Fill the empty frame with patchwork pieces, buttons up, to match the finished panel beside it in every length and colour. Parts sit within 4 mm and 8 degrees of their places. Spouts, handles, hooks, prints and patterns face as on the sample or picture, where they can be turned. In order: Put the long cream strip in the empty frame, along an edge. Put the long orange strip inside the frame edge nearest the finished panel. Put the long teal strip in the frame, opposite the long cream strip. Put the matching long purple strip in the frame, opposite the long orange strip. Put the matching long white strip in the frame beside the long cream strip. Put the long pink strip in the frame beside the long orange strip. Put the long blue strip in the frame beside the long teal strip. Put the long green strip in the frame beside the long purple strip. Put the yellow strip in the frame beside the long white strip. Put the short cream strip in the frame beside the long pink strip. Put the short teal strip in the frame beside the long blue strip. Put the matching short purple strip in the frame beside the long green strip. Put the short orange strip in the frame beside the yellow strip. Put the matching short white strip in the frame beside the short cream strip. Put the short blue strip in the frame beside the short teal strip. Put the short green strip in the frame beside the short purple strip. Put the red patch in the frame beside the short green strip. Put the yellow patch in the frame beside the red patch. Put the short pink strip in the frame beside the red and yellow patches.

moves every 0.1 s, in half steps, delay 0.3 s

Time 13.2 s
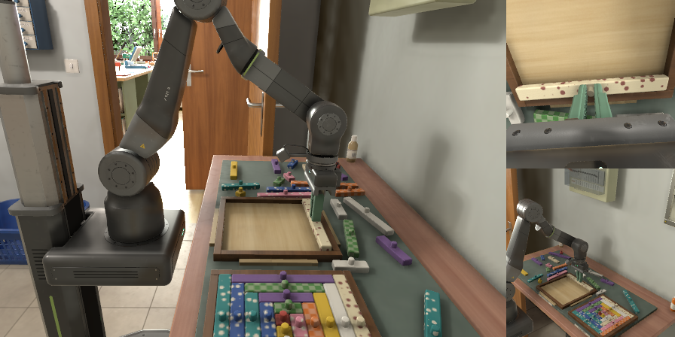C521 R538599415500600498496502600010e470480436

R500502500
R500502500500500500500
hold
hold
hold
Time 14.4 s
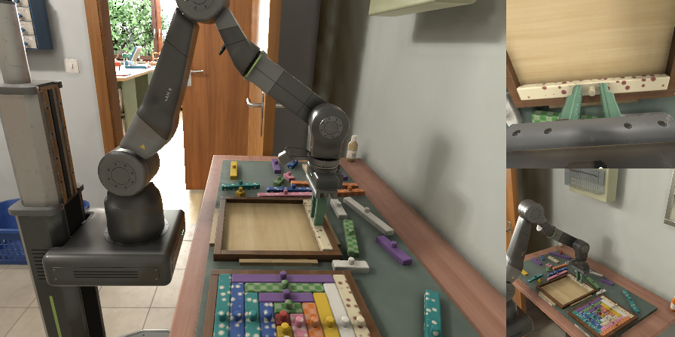C521 R539599415500600500496500600026e470481435

R510470543500534500500
R512482551500538500500
R514492553500538500500
R514496553500538500500
R514498553500538500500
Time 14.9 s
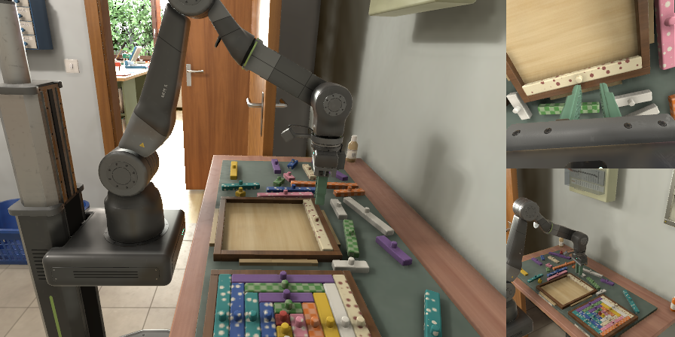C521 R541588422500600500517500599026e465478438

R512498554502538499500
R512498554502538499500
R514498553500538500500
R514500553500538500500
R514500553502536499500
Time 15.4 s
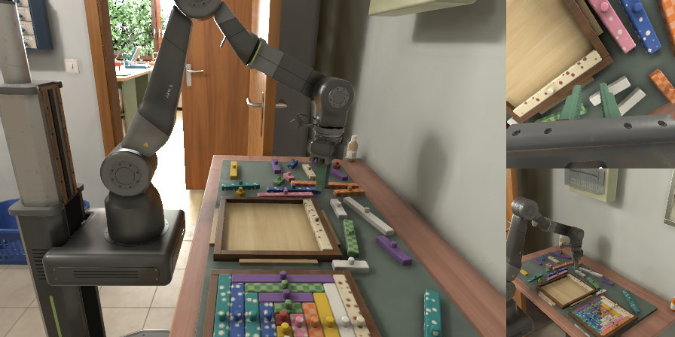C521 R545587437500600500552500586026e467479443

R514498553502536499500
R514498553500538500500
R514500553500538500500
R514500553500538500500
R512498551502538499500
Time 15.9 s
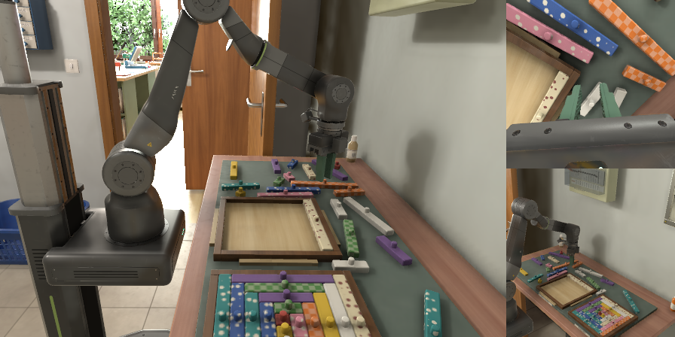C521 R549587451500600500578500562026e470481449

R511500552502538499500
R512502551500538500500
R512506547500538500500
R511510540502536499500
R505512527502528499500
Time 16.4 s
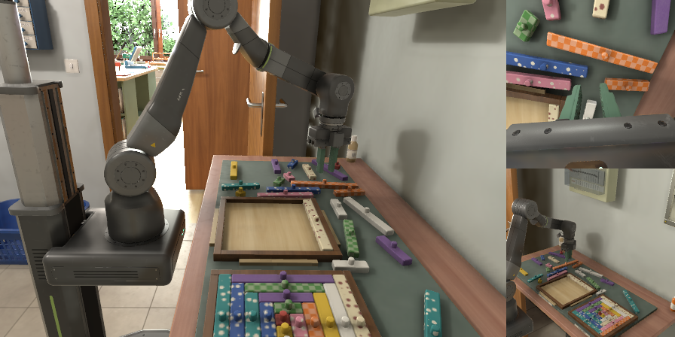C521 R553588466500600500596500529026e473484455

R502512515499520498500
R501508506500512500500
hold
hold
R496498498
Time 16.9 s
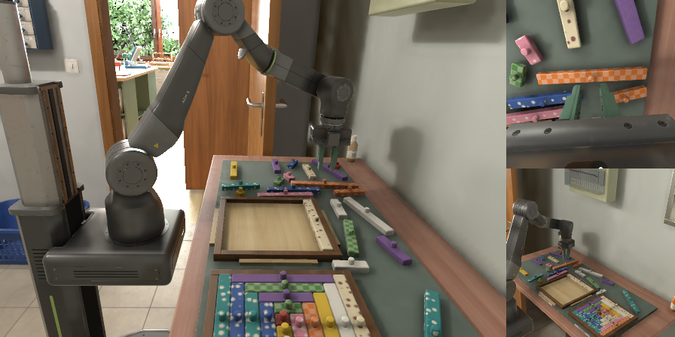C521 R556591476500600500600500500026e477487460

R496502498
R499514498
R499528498
R499534498
R499534498
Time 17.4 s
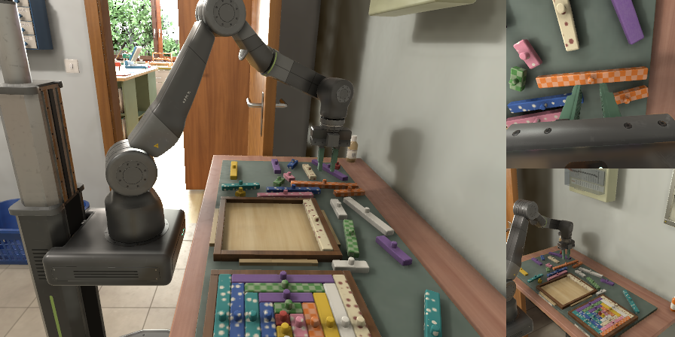C521 R556592476500600500600500498026e478487460

R499528498
R497518499
hold
R497500499
R499498498499500498483
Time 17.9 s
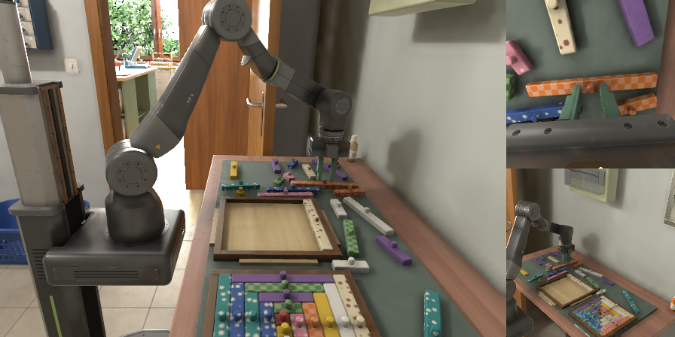C521 R556600476499600500600501498026e481490462

hold
hold
hold
hold
hold
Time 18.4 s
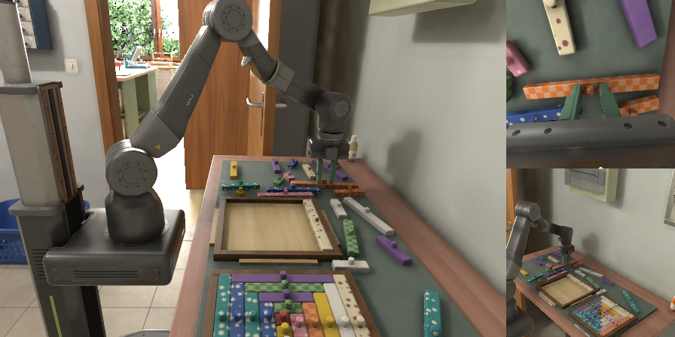C521 R556601476500600500600500498026e481490462

R497500499500500500497
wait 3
R497490499
R497480499
R499468498
R497462495
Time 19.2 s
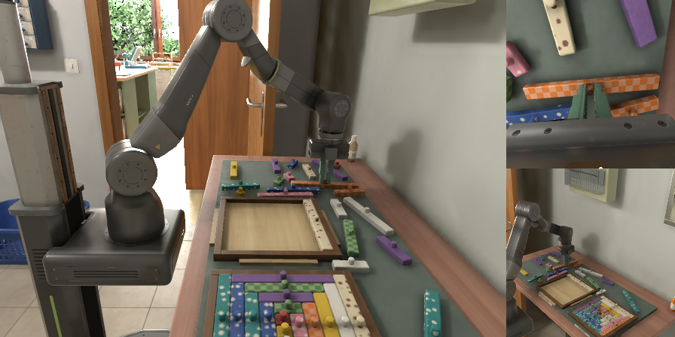C521 R556601476500600500600500498010e481490462

R490462483
R481468465
R469476442501498502500
R457482423
R450488411
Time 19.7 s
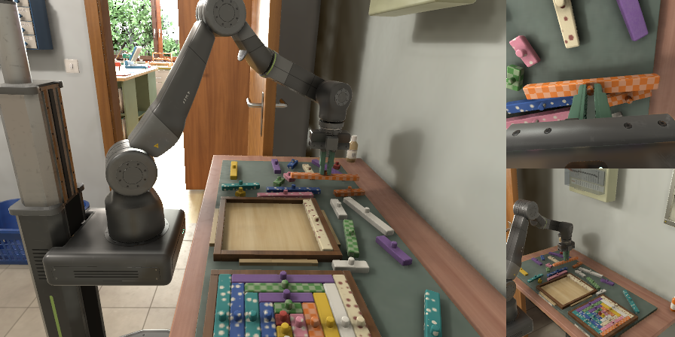C521 R555592474500600500600500498010e477487460

R448494408500498500500
R449498405498498501500
R449498405
R449498405498498501500
R449498405
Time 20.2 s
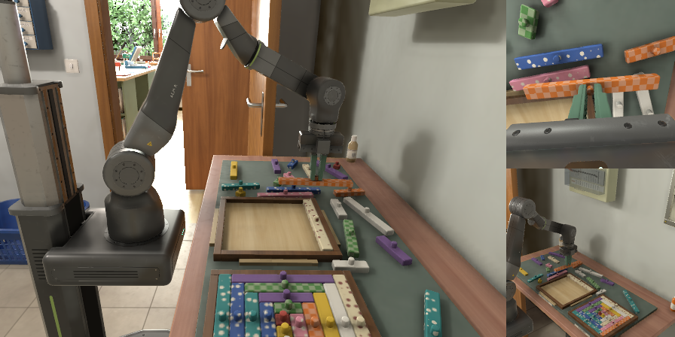C521 R543589451500600500600500500010e467480449

R447498406
R447498406501498502500
R449500405
R449500405
R450500406
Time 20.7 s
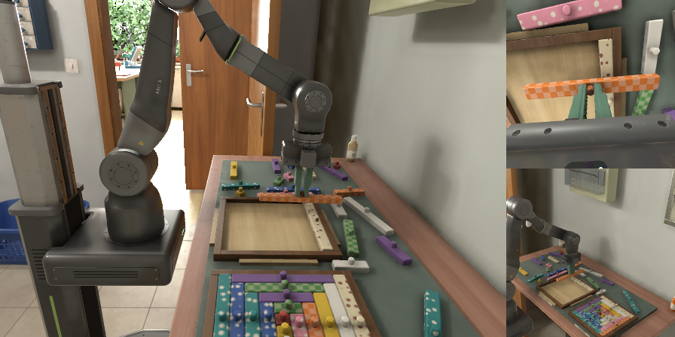C521 R529589425499600500600501501010e457475439

R451502408497498502500
R453506416
R461510428
R473512448
R484512470
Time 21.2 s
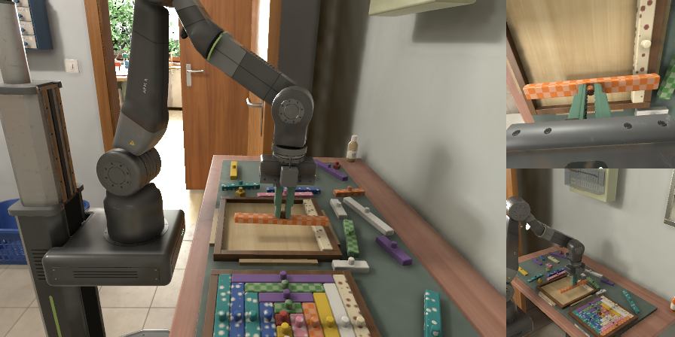C521 R515590399498600500600502503010e452474431

R493508488
hold
hold
R499498503500498500500
hold
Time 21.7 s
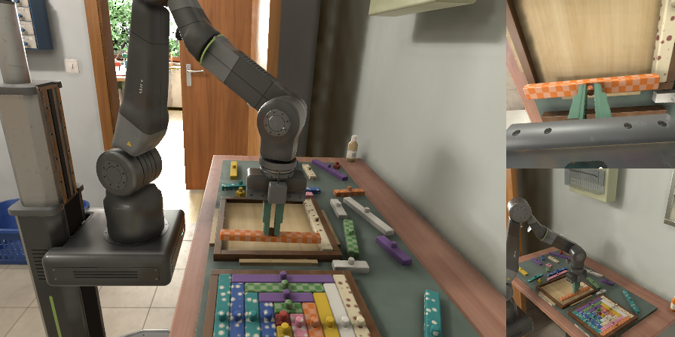C521 R510593389497600500600503503010e452474427

R498498501500500500500
R500500500
R500506500
R500514500
R500518500
R501516502
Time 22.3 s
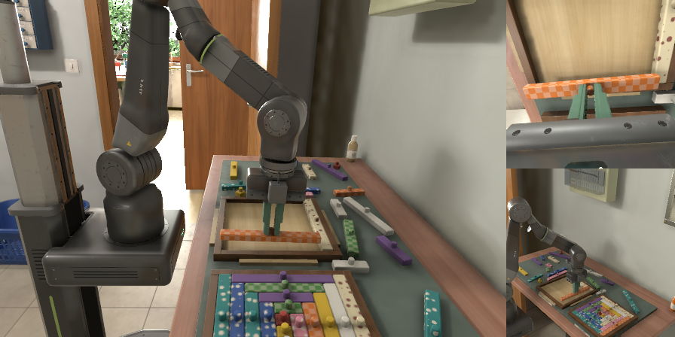C521 R510593389497600500600503503010e452474427

R501510502
R504504502
R503504501501500497500
R500508500500500496500
R497510499500500496500
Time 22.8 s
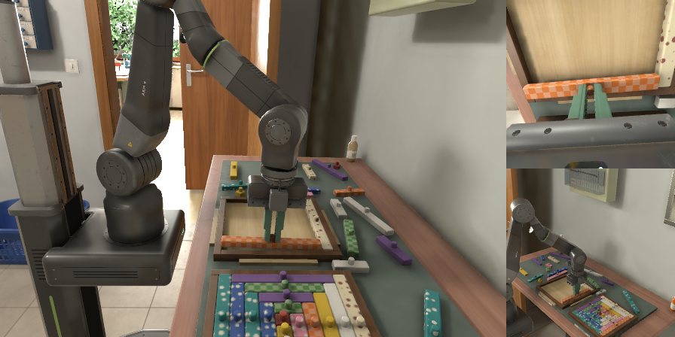C521 R511597389497600500600503503010e455475426

R497510499
R498508497
R498504497500500500516
R499502498
hold
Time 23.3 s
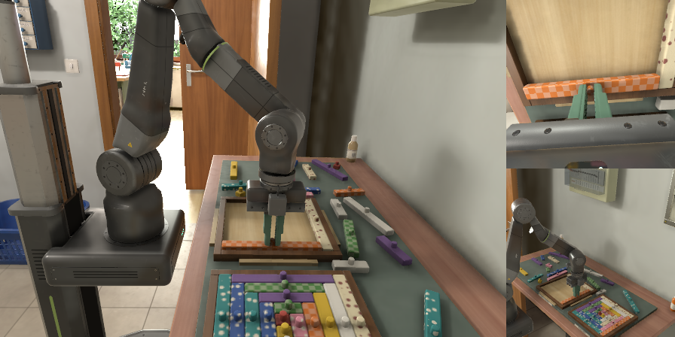C521 R511599389500600500600500503010e456475425

hold
hold
hold
hold
hold
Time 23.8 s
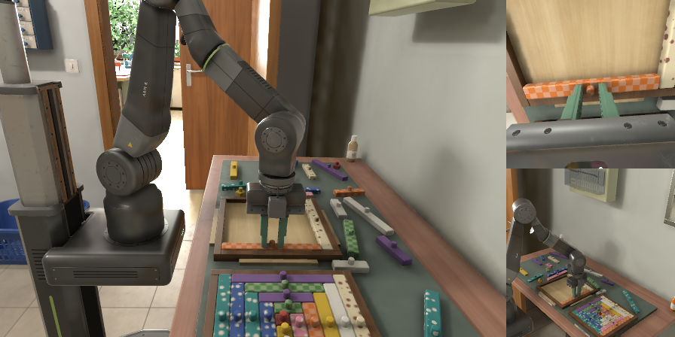C521 R511600388500600500600500503026e457476425

hold
hold
R499500503
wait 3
R498482501
R500466500
R511458491499492498500
R522456479500482500500
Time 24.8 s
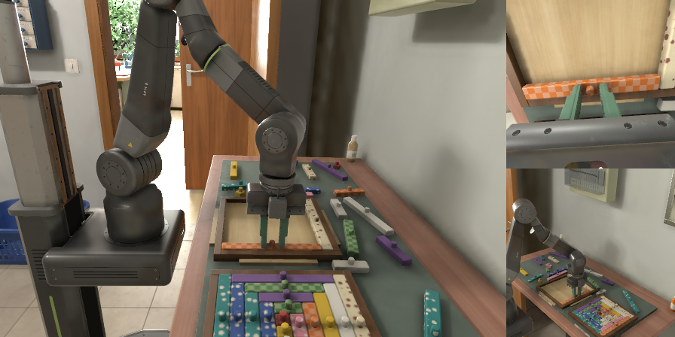C521 R511600388500600500600500503026e457476425

R541464463500474500500
R557474451500468500500
R568484442500466500500
R570492438500466500500
R570496438500466500500
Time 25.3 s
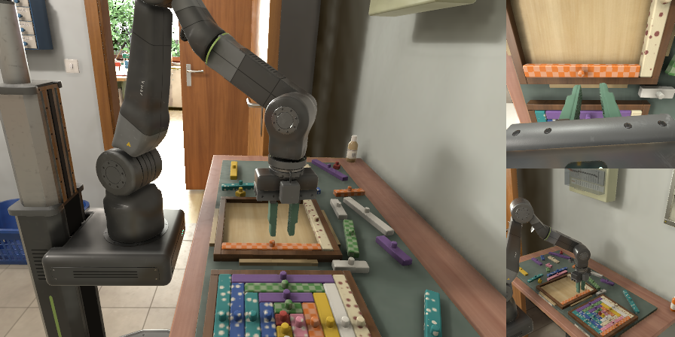C521 R516590383500600500599500516026e455475425

R570498438500466500500
R569500437499466498500
R570500438499466498500
R568498439499466498500
R570498438499466498500
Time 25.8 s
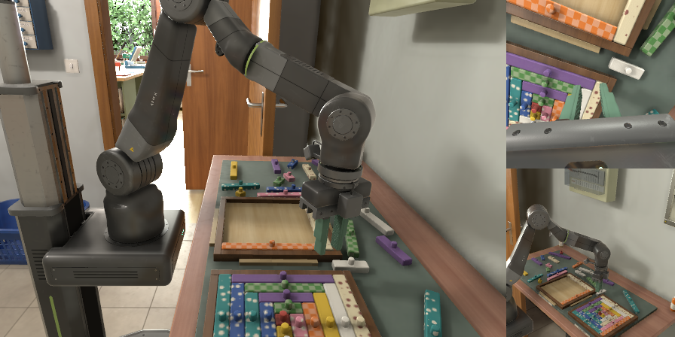C521 R536587366499600501588500547026e471484415

R570500438500466500500
R567504440500466500500
R561506446499466498500
R552508454499468498500
R537512468499474498500
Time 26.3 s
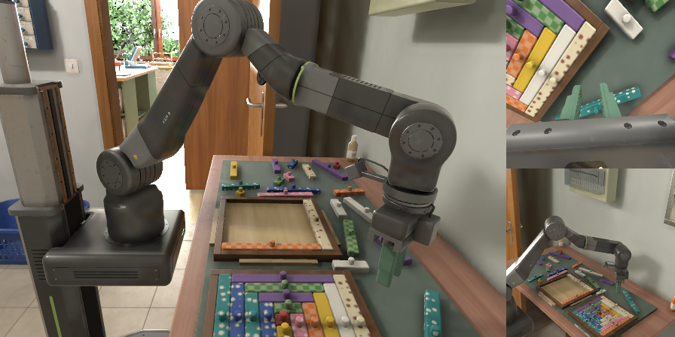C521 R556588349499600501568500573026e488498403

R522514482499480498500
R507506493
hold
hold
hold
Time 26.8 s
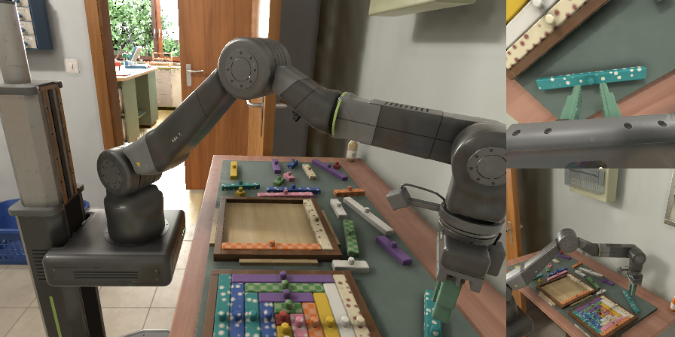C521 R569591337500600501546500589026e499513395

R498514504
R496528505
R496536505498498501500
R497534502
R499526503
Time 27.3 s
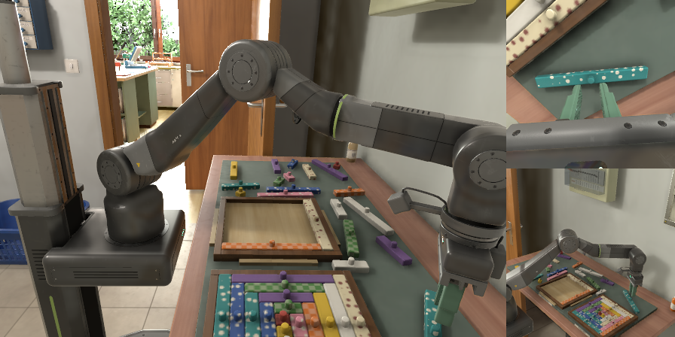C521 R569592337500600500545500589026e499514395

R497516502
R497506502
hold
hold
R499498503500500500483
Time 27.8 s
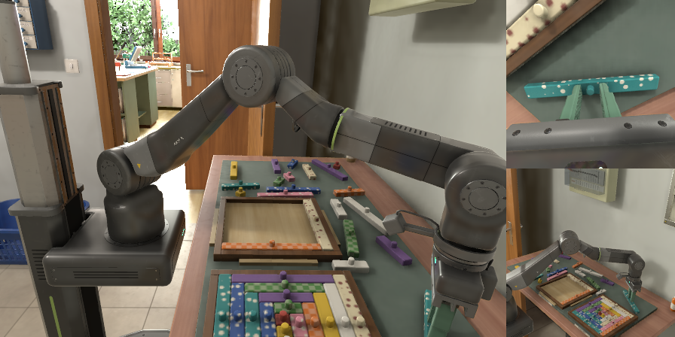C521 R569601337499600500544500590026e500516394

hold
hold
hold
R498496501500500500497
hold
R497498502
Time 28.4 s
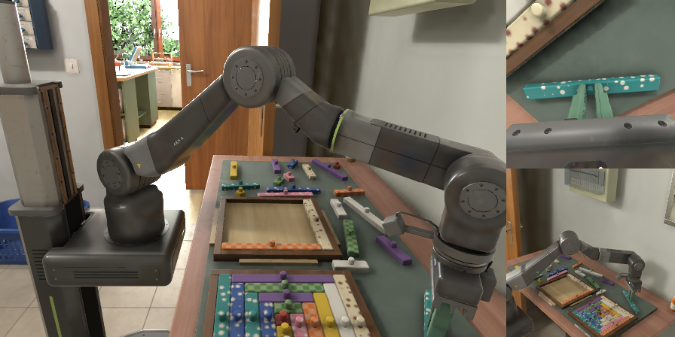C521 R569601337499600500544500590011e501516394

hold
hold
hold
hold
hold
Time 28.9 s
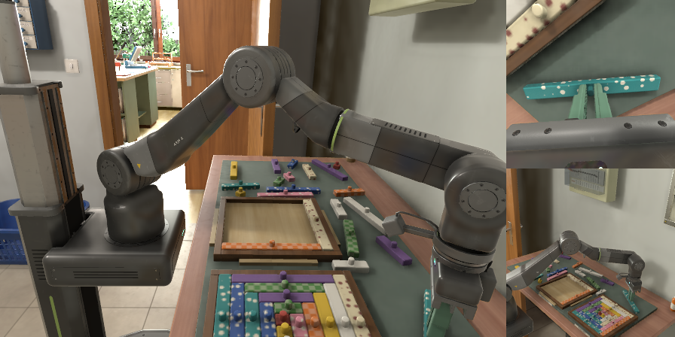C521 R569601337499600500544500590010e501516394

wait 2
R497488502
R497478502
R498466501
R496460505
R484464517500498500500
R471470529502494499500
R452474548502490499500
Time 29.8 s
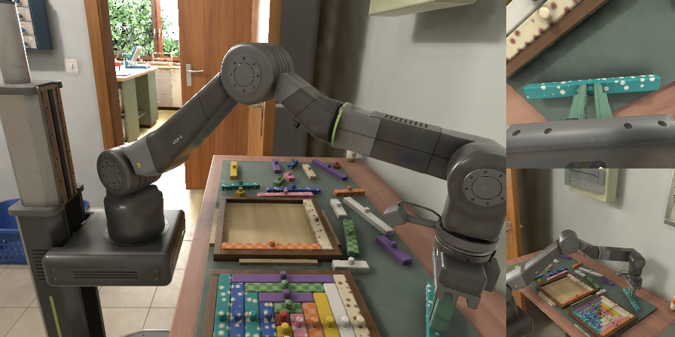C521 R569596337499600500544500590010e500514395

R435480563500488500500
R426486574500488500500
R420492577500486500500
R419496578500486500500
R420498580502488499500
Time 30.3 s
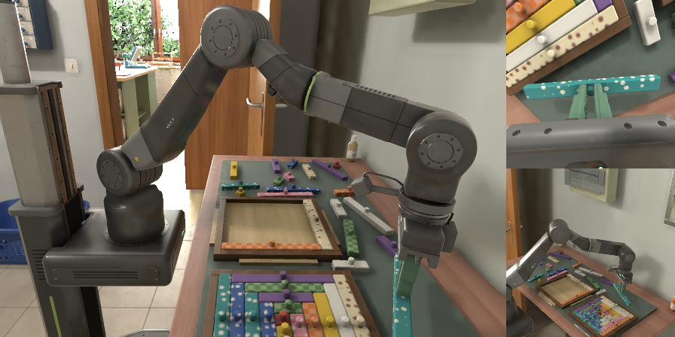C521 R557589349500600500537500593010e490501402

R420498580503488501500
R419498578501488502500
R420498580501488502500
R420496580501488502500
R419496578500486500500
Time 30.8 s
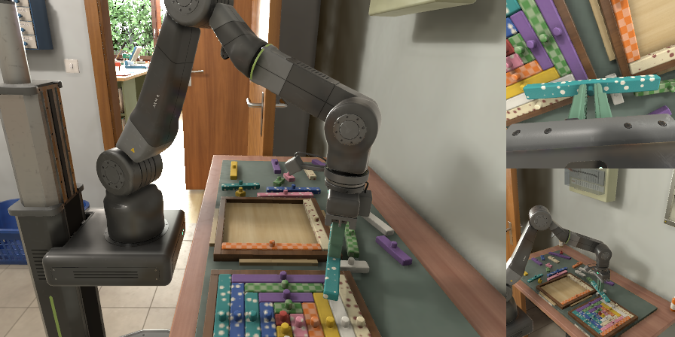C521 R535589371500600501525499597010e472484415

R419498578502486499500
R419498578503488501500
R422500579501488502500
R422502579501488502500
R422502576502488499500
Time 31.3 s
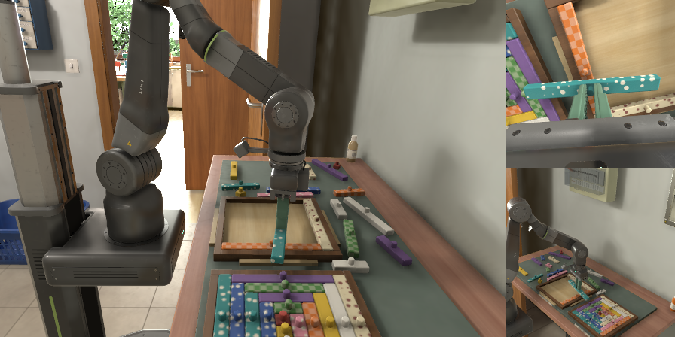C521 R513589392501600502513498599010e452474428

R430506569502488499500
R440510558503488501500
R458512542501490502500
R473514526501492502500
R488510512
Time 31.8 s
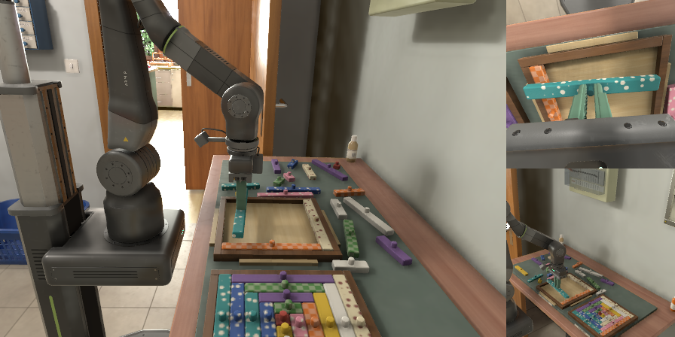C521 R492590412501600502501498600010e429470436

hold
hold
hold
hold
R502500499
hold
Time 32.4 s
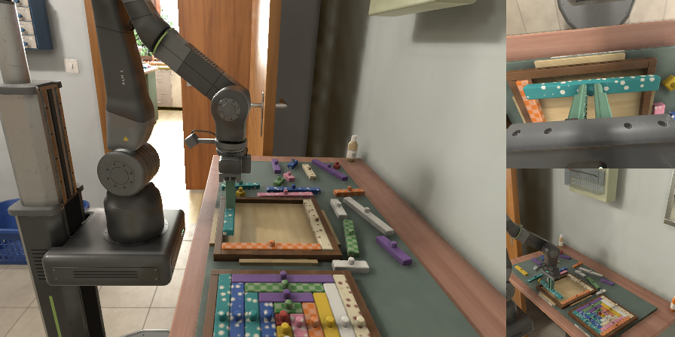C521 R487592417500600503497497600010e424470437

R502502499
hold
hold
hold
R500506500
R500514500500498500500
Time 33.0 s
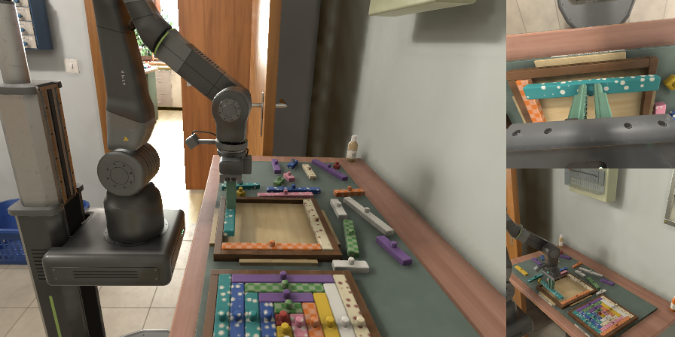C521 R488593417500600503497497600010e425470437

R500518500
R500516500
R499510498
R500506496
R500506496497500499500
R499508498494500499500
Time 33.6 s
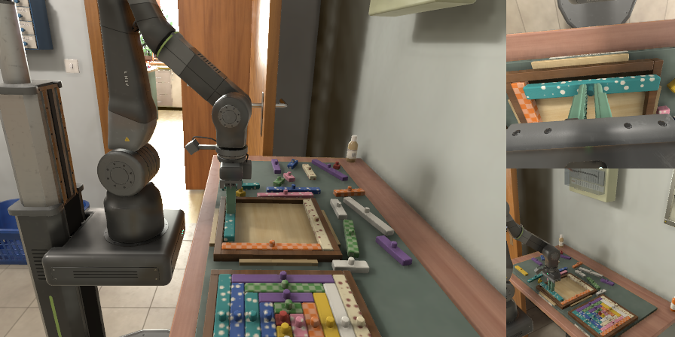C521 R488596417499600503496497600010e429470437

R498510501
R497510502
R497508502
R496504500500500500516
R497502499
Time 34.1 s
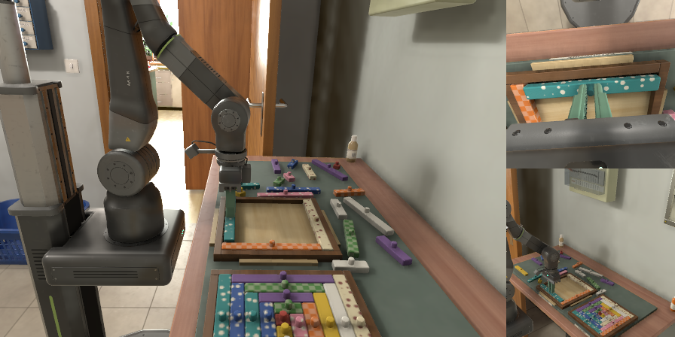C521 R487598416500600500496500600010e430470437

hold
hold
hold
R498500501
hold
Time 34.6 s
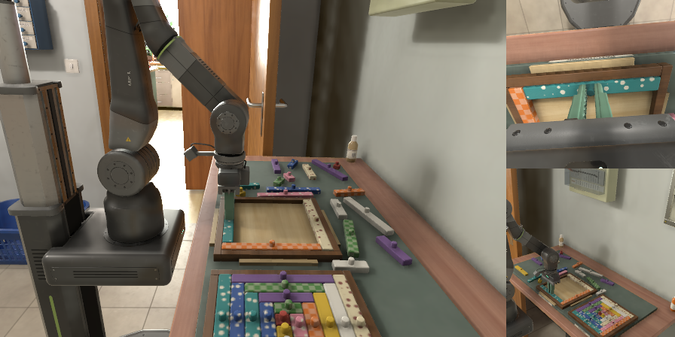C521 R487600416500600500496500600021e431470437

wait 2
R500484500
R502468503
R511458514500498500500
R525458529500496500500
R542466549500494500500
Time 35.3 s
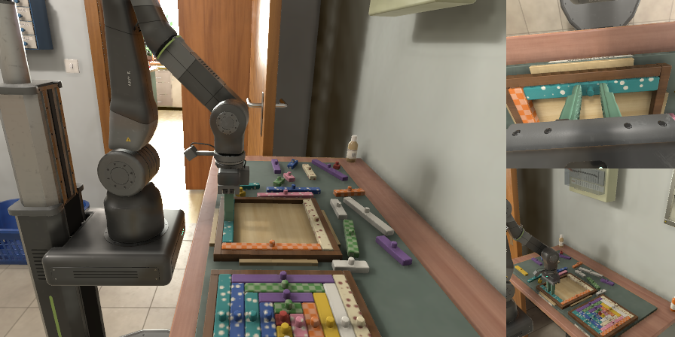C521 R487598416500600500496500600026e430470437

R557474566500492500500
R566484577500490500500
R569492582500490500500
R570498584500492500500
R572500583502492499500
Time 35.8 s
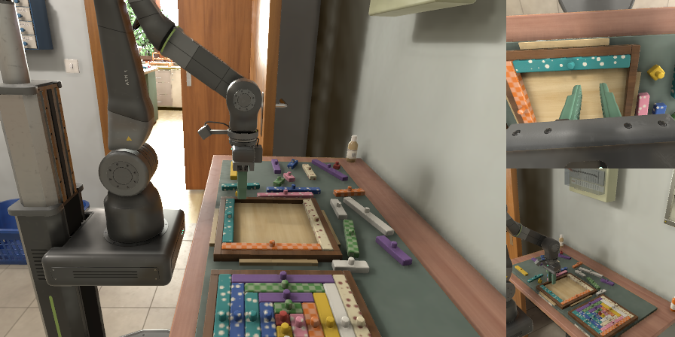C521 R495588427500600500491500600026e426470437

R573500584502492499500
R572500583502492499500
R570502584502490499500
R570502584500490500500
R571500581500492500500
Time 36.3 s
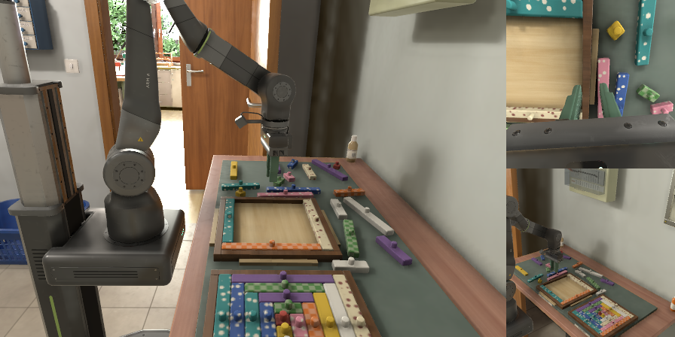C521 R515587450500600499483501599026e442472443

R571500581502492499500
R569500582502490499500
R569498582502490499500
R568498580502492499500
R568500580502492499500
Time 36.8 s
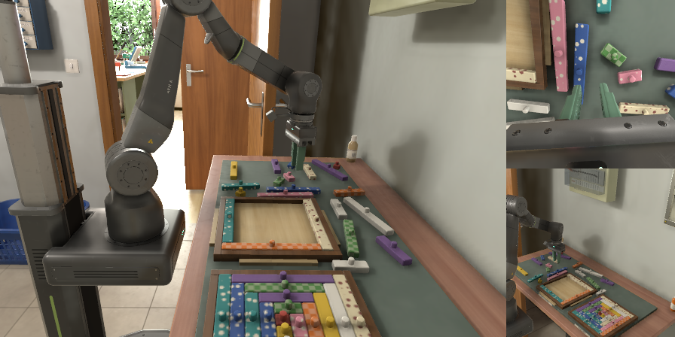C521 R535588473500600499475501597026e460478455

R569502582500492500500
R568502580500490500500
R560506571502490499500
R551510560502492499500
R535512542502494499500
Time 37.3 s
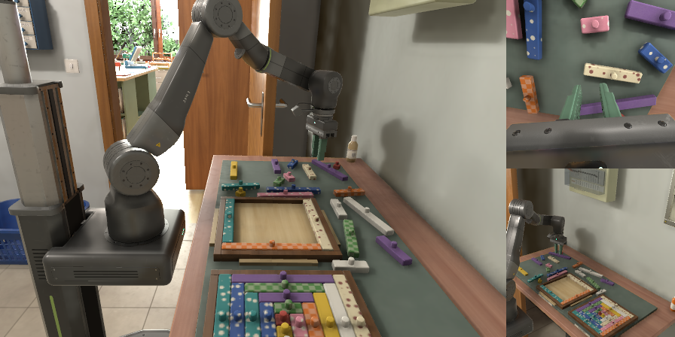C521 R555588496500600499467501594026e476489469

R520514525502496499500
R508506509
hold
hold
hold
